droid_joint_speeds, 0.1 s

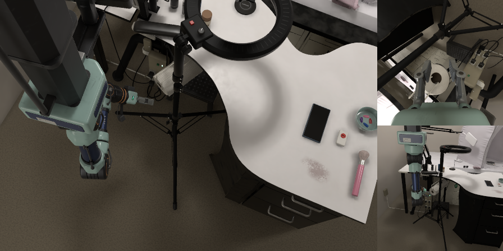R joints -13 -19 114 -44 -85 16, 289 -99 579, 30 -64 -70, 16 76 -63, 41. Torso joints 140. Base. Camera -360 -362 2230, 34 3 -94, 25 -97 6

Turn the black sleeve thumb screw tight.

[0.00, 0.00, 0.07, 0.00, -0.05, -0.05, 0.57, -0.091, 0.000, 0.000, 0.00]
